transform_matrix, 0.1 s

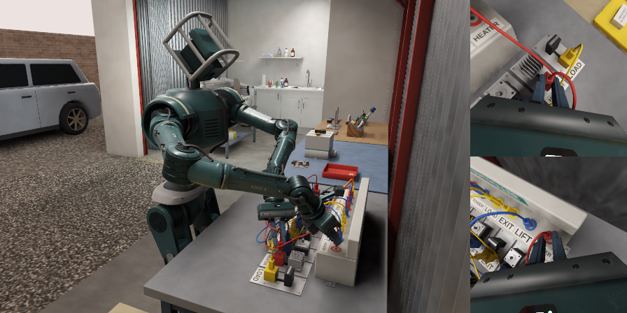R 608 -231 120, 43 44 -79, 71 -70 0, 14. L 450 -232 70, 32 -53 -79, -86 -51 0, 14. Base. Camera 695 -1114 603, -39 88 -28, 91 41 1
right matrix: 0.554 0.711 0.434 0.608 0.557 -0.704 0.441 -0.231 0.619 -0.003 -0.785 0.120; gripper: 0.014
left matrix: 0.402 -0.858 0.321 0.450 -0.676 -0.514 -0.527 -0.232 0.617 -0.005 -0.787 0.070; gripper: 0.014
base: 0.000 0.000 0.000

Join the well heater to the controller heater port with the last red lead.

right matrix: 0.555 0.710 0.434 0.608 0.556 -0.704 0.441 -0.231 0.619 -0.003 -0.786 0.113; gripper: 0.000
left matrix: 0.402 -0.858 0.321 0.450 -0.677 -0.514 -0.527 -0.232 0.617 -0.005 -0.787 0.063; gripper: 0.000
